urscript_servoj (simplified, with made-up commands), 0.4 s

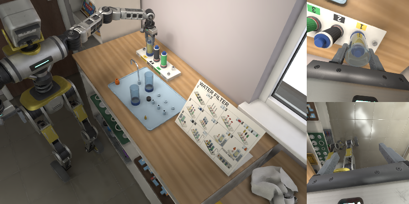R joints -12 112 32 132 -61 89 -129, 288 -283 298, 0 0 -100, 0 -100 0, 110. L joints 77 106 -93 52 -78 81 -153, 130 760 146, 0 0 -100, -99 12 0, 55. Torso joints 451. Base. Camera 1129 -305 1111, -45 50 -74, 74 67 0
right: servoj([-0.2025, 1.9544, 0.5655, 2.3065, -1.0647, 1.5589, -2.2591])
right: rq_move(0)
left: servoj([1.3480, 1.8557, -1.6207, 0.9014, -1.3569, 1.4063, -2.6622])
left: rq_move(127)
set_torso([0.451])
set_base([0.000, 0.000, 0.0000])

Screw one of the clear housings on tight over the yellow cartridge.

right: servoj([-0.2032, 1.9540, 0.5645, 2.3077, -1.0668, 1.5578, -2.2586])
left: servoj([1.4006, 1.8562, -1.6434, 0.9008, -1.3860, 1.4193, -2.5742])
left: rq_move(92)
set_base([0.000, 0.000, -0.0003])
